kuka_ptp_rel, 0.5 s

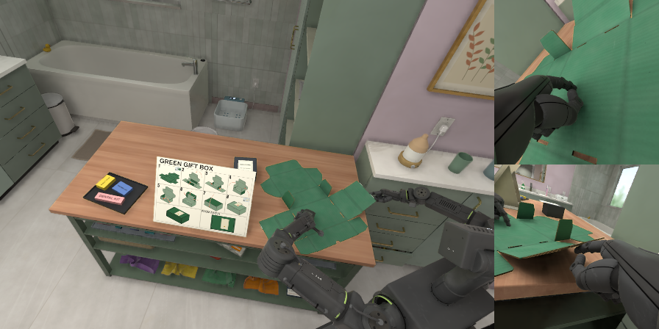R joints 51 81 -66 98 141 -34 -39, 507 -310 35, 7 56 -82, 87 37 32, 0, tips 27 65 80, 30 96 100, 5 34 54, -8 31 50, -19 32 46. L joints 101 38 -121 105 66 -23 36, 538 57 -1, 8 -10 -99, -65 74 -13, 0, tips 27 -65 79, 25 -96 101, 5 -34 54, -8 -32 49, -18 -31 46. Torso joints 610. Base. Camera 10 671 1074, 64 -32 -70, -38 -92 8

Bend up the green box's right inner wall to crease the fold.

R: PTP_REL {A1 14.43, A2 -1.65, A3 -4.58, A4 12.00, A5 -26.78, A6 0.70, A7 33.76}
R: SET_index({index_x -2.3, index_y -2.3, index_z 1.0})
L: PTP_REL {A1 0.22, A2 0.02, A3 -0.05, A4 0.04, A5 0.35, A6 -0.01, A7 -0.20}
L: SET_index({index_x -0.3, index_y 3.4, index_z 0.1})
SET_torso({t1 -1.4})
